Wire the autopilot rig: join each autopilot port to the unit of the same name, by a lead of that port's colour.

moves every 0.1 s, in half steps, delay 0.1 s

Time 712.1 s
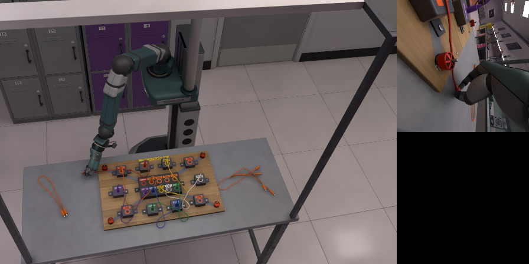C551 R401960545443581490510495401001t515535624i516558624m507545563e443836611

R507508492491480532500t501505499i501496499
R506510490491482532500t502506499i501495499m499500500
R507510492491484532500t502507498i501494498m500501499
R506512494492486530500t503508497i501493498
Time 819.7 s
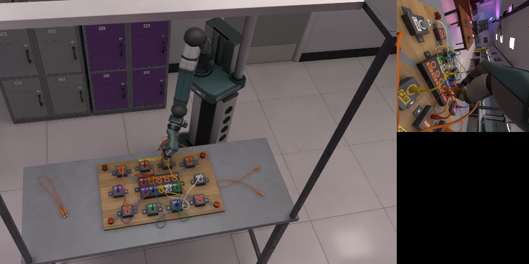C551 R496928551448581472533489406001t516535624i516558625m507544565e522807634

R535560428501488503500t500510497i501490497
R531560455500492500500t501511496i502489496m500501498
R520552482t501512496i502488496
R513538498498498499500t501510497i502490496
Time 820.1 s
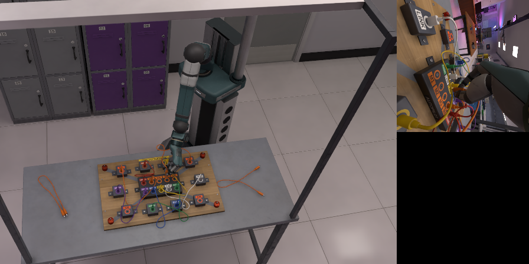C551 R502940539448580469541491409000t516536624i516558625m507545563e523819621

R508522502t500506499i500494498
R503510502i500495499m500500501
Rm500499501
Ri501494498m500499502
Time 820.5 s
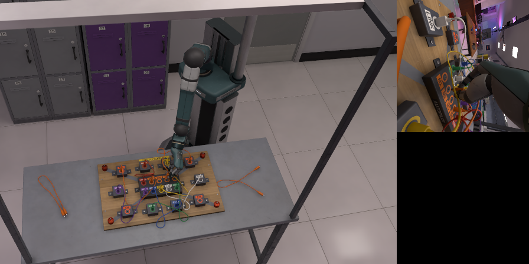C551 R503944539449580468541490409001t516536625i516559626m507545563e523823618

Rt499507498i501493498
hold
hold
hold
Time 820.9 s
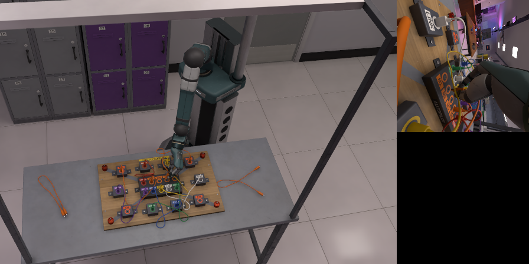C551 R503944539449580468541490409001t515536625i516559626m507544565e523823618

hold
R500500500
hold
Ri501492498
R498506499497500501500t500508498
R499514497495500501500i501491497
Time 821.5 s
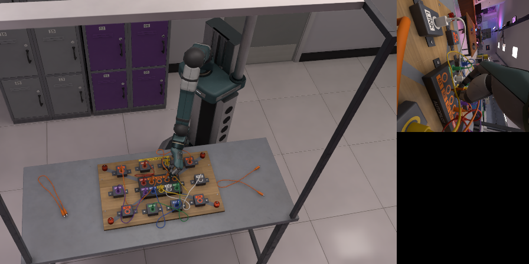C551 R503944539449580468541490409000t515536625i516559626m507544565e523823618

R498514496495500501500m500500499
R498510496
R497506498
R498504499
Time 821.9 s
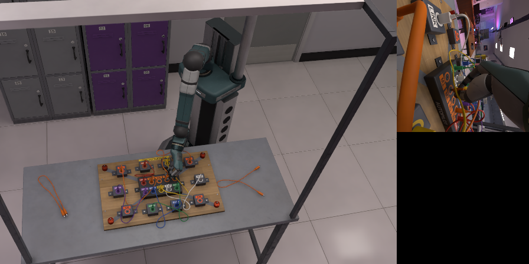C551 R503947538448578466541488410001t515536625i516558626m507544564e522826616

hold
R502502501
hold
R499502502
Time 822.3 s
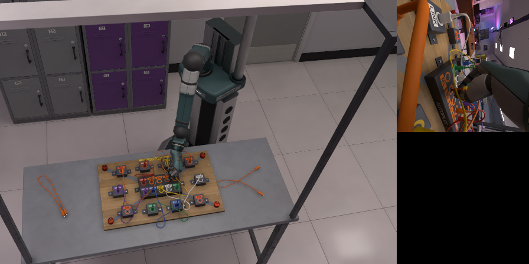C551 R503947538448578466541488410000t515536625i516558626m507544564e522826616

R498504499
hold
R500504500t501511497i502490497
Rt501512496i502488496m500501499
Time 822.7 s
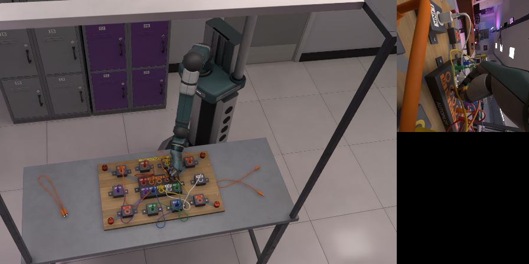C551 R503947538448578466541488410000t515536625i516558625m507544564e522827615

R500504500t501514496i502487496
Rt502515495i502485495
R500504500t502516494i503484494
Rt502517494i503483494
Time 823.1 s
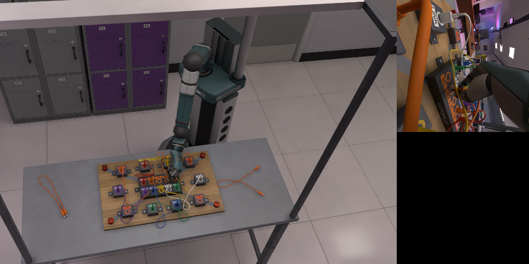C551 R503948538448578466541488410000t514537625i516558626m507545563e522827615

Ri503482493
Rt503518494
R502504501
R501506503
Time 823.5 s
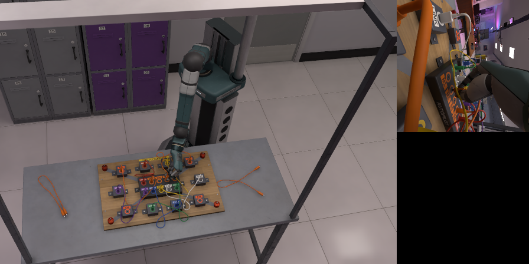C551 R503948538448578466541487410000t514537625i516558626m507545563e522827615

R499508502
hold
hold
hold
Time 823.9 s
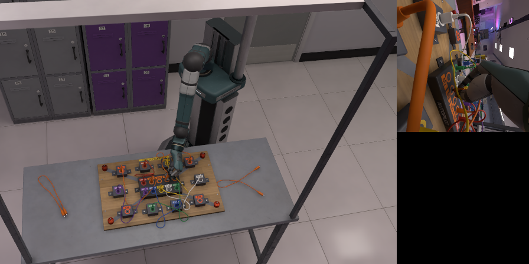C551 R503948538448578465541487410000t514537625i516558626m507545563e522827615

R500502500
R500496500t503515494i503484494
R498498499t502514495i503485495
R498498496t501512496i502487496
R498500496t501508498i501492498
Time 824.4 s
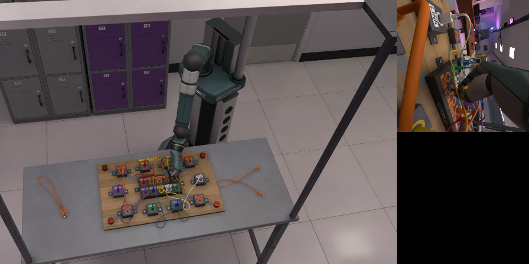C551 R503947538448578466541488410000t515537625i516558626m507545563e522826616

R499502495t501506498i501493498m500499501
R501502498m500499502
R504502500t501508498i501492498
R502502504t501509498i501491497
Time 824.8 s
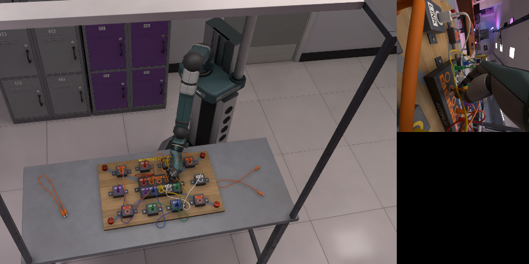C551 R503947538448578466541488410000t515536625i516559626m507544564e522827615

R499502506t501510498i501490497
R495502504t502511497i502489496m500501499
R496504500500502500500t502512496i502487496
R498504496t502513496i502486496m500501498
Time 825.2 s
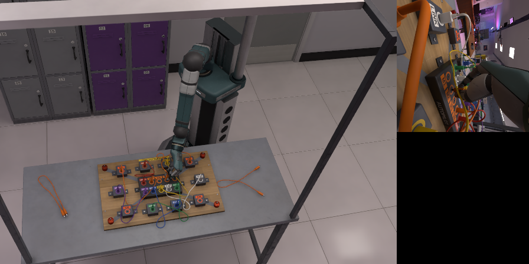C551 R503947538448578466541488410000t515537625i516559626m507545564e522827616

R499504495
R501504498500500500500i502486495
R502504501t502513496
hold
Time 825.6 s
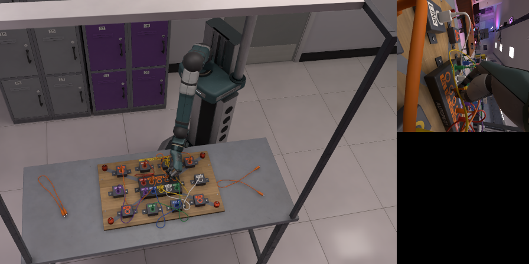C551 R503948538448578466541487410000t514537625i516558626m507545563e522827615

hold
hold
R501504503t503515495i503484495
Rt503519493i503481493
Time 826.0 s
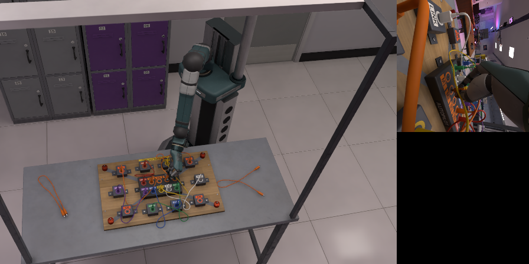C551 R503948538448578466541487410000t514537625i516558626m507545563e522827615

R501506503i503480492
R499508502t503519493
hold
hold
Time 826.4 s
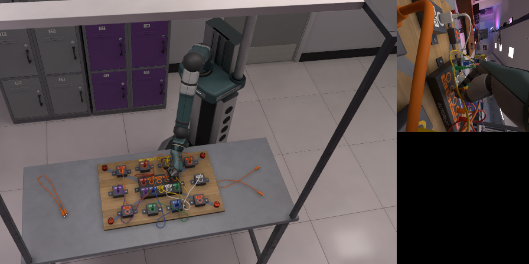C551 R503948538448578465541487410000t513538625i516558626m507545563e522827615

R501506503t504521492i504478491
R501508503t504522492i504477491
R501508503
R501510503
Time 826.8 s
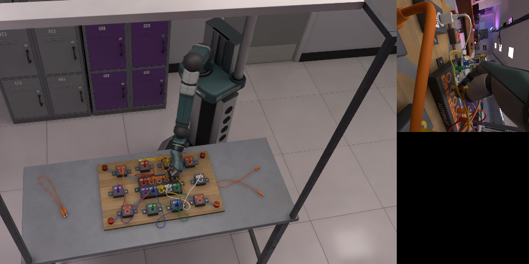C551 R503948538448578465541487410000t513539624i518559627m507545563e522827615

hold
hold
hold
hold
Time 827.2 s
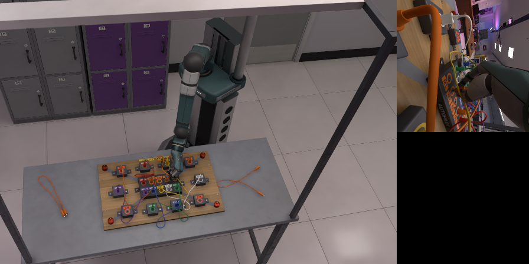C551 R503948538448578465541486410000t512540624i520560627m507545563e522827615

hold
R495502504
R495496504t505518493i500477490
R496492502t505516494i500478491
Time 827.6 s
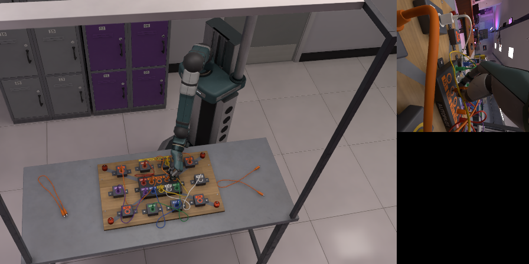C551 R503948538448578465541487410000t513540624i520560627m507545563e522827615

R498488503t504516494i500479492
R500484504t504514496i499483494
R501484505t504509497i497488496
R502490504t504508498i498490497
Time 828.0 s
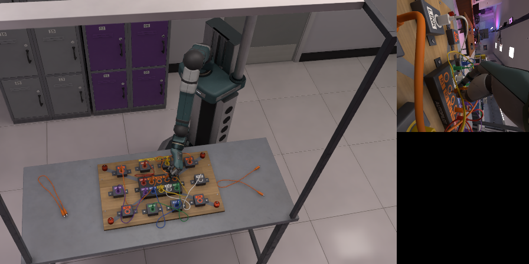C551 R503945539448578466541487410000t511538625i518558627m507545563e522825617

Rm500499501
hold
R500500500500500500500m500499502
hold
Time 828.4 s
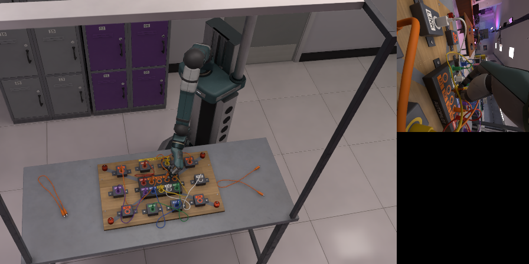C551 R503945539448578466541487410000t513536625i516558627m507544564e523824617

R500502500t502511496i502489496
R499508497496500500500t503515495i503485495
R498512496491502499500t503516495i503484495m500501499
R498512496
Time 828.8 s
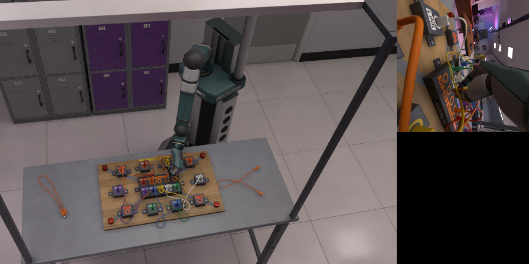C551 R503946539448578464541485410000t514537625i516558626m507544565e523825617

R498508496i502484494m500501498
R498504496
R499504497
hold
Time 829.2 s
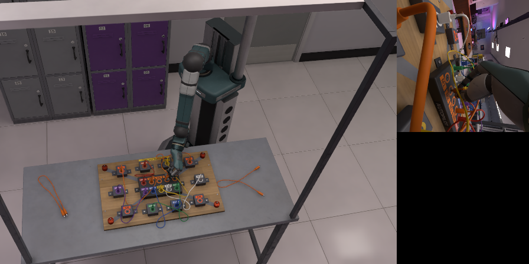C551 R503947538448577463540484410000t514536625i517558626m507545563e522827615

R502504501
hold
R499504502t503518494i502483494
R498504499t504520493i503480493
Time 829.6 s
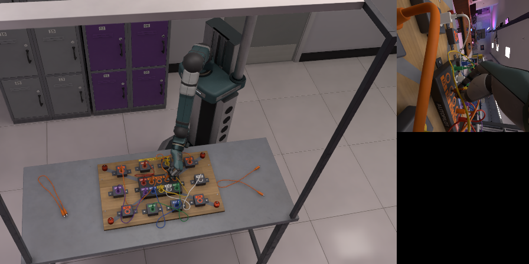C551 R503947538448577463540483410000t513536625i516558626m507545563e522827615

Rt504523492i503478491
Rt505525490i504475489
R499506502t505527489i501473487
Rt506528488i499471486
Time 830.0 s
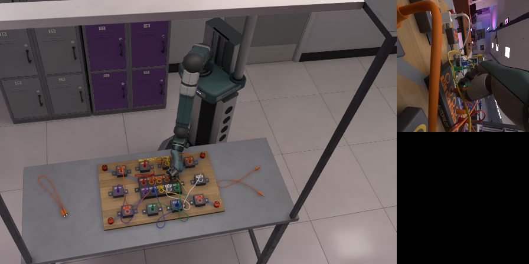C551 R503948538448577463540483410000t511539624i520557627m507545563e522828615

hold
hold
Rt508525490i504473488
Rt507521493i503477491
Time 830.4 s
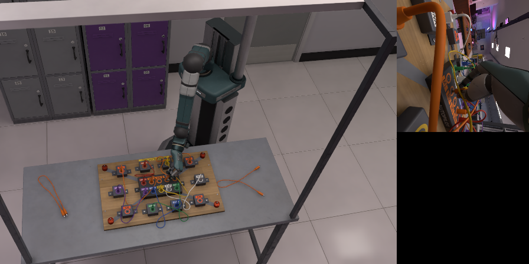C551 R503948538448577463540483410000t509539624i516558627m507545563e522828615

Rt507517494i502481493
Rt507514496i501483494
Rt506512496i499484494
Rt506512497i502486496
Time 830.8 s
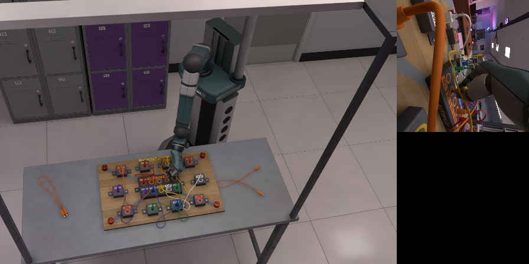C551 R503948538448577463540483410000t510538625i516558627m507545563e522828615

Rt506511497i501487496
Ri502488496
R500502500t506513497i502486496m500499501
R500496500t506517495i503482494
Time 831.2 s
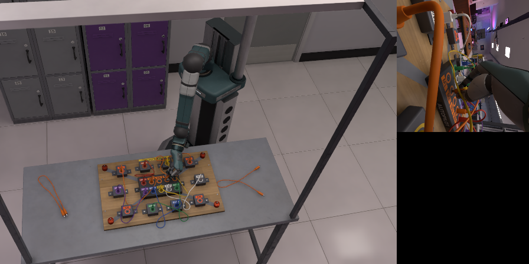C551 R503948538448577463540483410000t510537625i516558627m507545563e522828615

R499488502t506518494
R501484505t506517495i503483494m500500499
R504486509t505513497i502488496
R503490506t505511497i502489496m499500500
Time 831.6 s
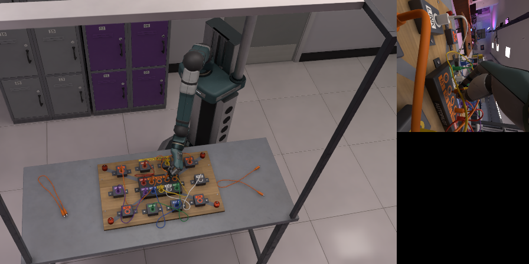C551 R503946539448577463540484410000t511537625i516557627m507545563e522826616

Rm500500501
R500500500i501489497m500500502
hold
hold
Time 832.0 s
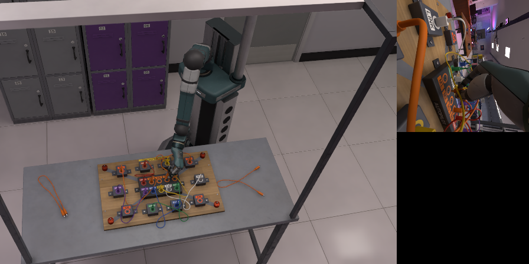C551 R504945539449577463540484410000t512536626i516558627m507545564e523825617

hold
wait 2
R502500501
hold
hold
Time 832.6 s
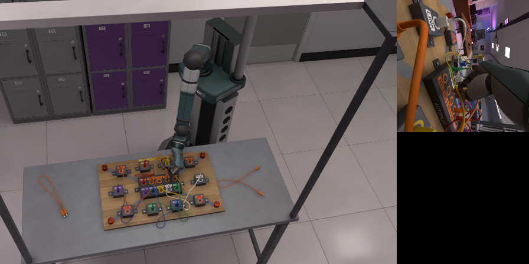C551 R504945539449577463540483410000t513536626i516558627m507545565e523825617

hold
R499506497502500501500
R499510495
R497510494503500499500
R498506496
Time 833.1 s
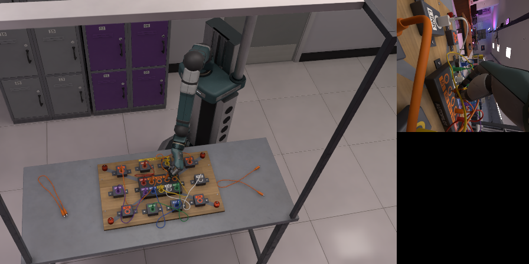C551 R504946539449578463541484410000t513536626i516558627m507545565e523826616

R499504497
R498504499
R500504500
R501502503m500500501
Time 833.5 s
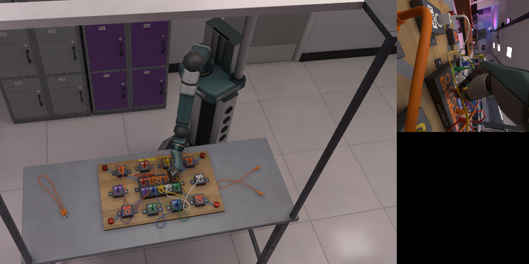C551 R503947538449578464540485410000t513536626i516558627m507545565e522827615

R501502503
R497502501
R497502498
R499502497t503513497i502487496
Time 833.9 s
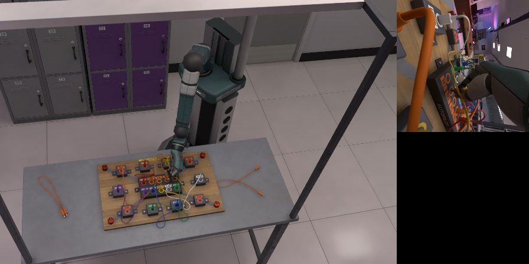C551 R503947538449578464540485410000t513537626i516558627m507545565e522827615

R501504498t503514496i502486495m500500499
R503504499t503515496i502485495m500500498
R502504501t504517495i503484495
R499506502t504518494i503483494
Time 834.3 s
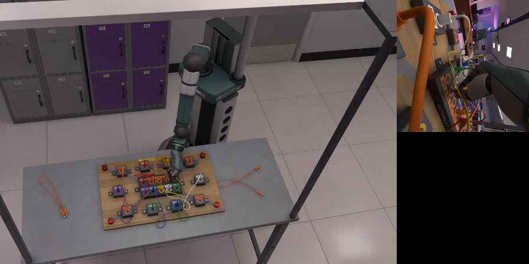C551 R504947538449578464540485410000t512536626i516557627m507545564e522827615

Ri503482494m500500499
hold
hold
R500500500
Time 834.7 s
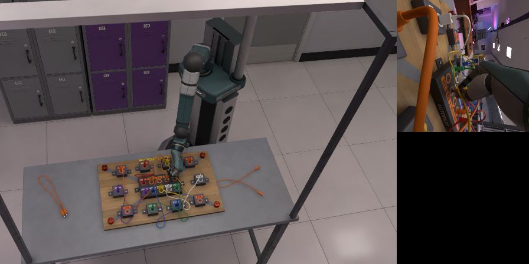C551 R503948538449578464540485410000t512537625i516558627m507545563e522827615

R500496500
hold
R501498503t504514496i503486495
R501502503t504511497i502489497
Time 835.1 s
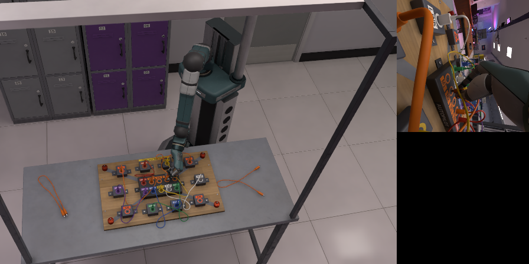C551 R503947538449578464540485410000t512537625i516558627m507545563e522827615

Rm500500501
Rt503511497m500500502
R500504500
hold
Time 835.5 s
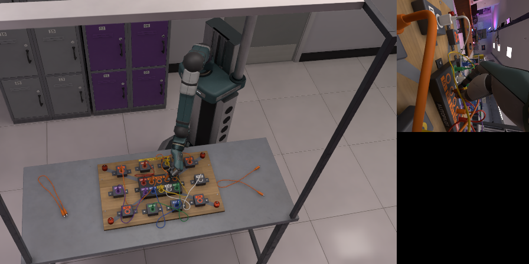C551 R504947539449578464540485410000t512537626i516558627m507545564e522827615

R500504500t503512497i501488496m500500501
Rt504513497i502486496
Rt504514496i502485495m500500499
Rt504516495i503484495m500500498
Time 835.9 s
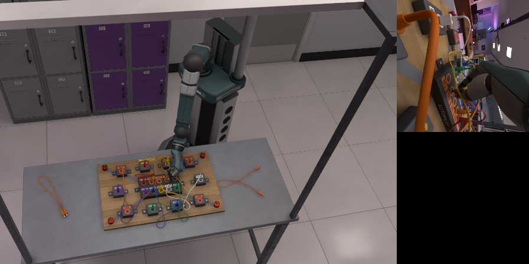C551 R504948539449578464540485410000t512537626i516558627m507545565e522827615

Rt504517495i503483494
Rt504519494i503482494
R497504501i502481493m500500499
R497506501
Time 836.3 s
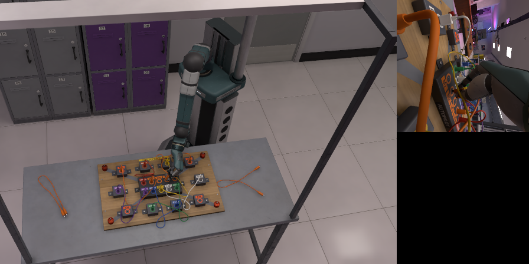C551 R504948538449578464540485410000t511537625i516558627m507545564e522827615

hold
R498506499
hold
hold
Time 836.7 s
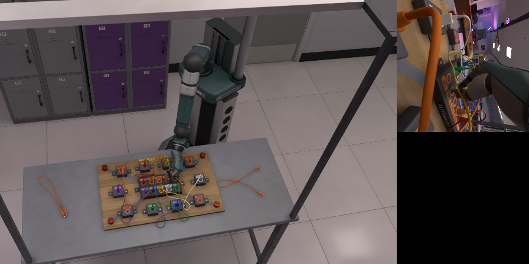C551 R503948538449578464540485410000t511537625i516558627m507545563e522827615

R499506502t506519494
Ri504480493
R499508502t506520494
hold
